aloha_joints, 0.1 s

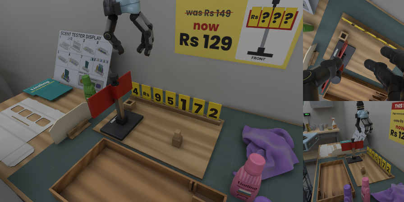R joints 0 17 -3 111 1 47 49, 659 -19 1148, 8 0 -100, 61 -79 5, 45, tips 0 -36 176, 30 63 178, 0 33 178, -30 63 178. Torso joints 574. Camera 262 -505 1349, 58 58 -57, 68 -73 -5
[-0.006, 0.304, -0.045, 1.941, 0.019, 0.817, 0.863, 0.29, 0.000, -0.036, 0.176, 0.030, 0.063, 0.178, 0.000, 0.033, 0.178, -0.030, 0.063, 0.178, 0.574]

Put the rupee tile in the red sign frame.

[0.067, 0.349, 0.028, 1.906, 0.039, 0.792, 0.547, 0.29, 0.000, -0.035, 0.175, 0.030, 0.063, 0.178, 0.000, 0.033, 0.177, -0.030, 0.063, 0.178, 0.574]
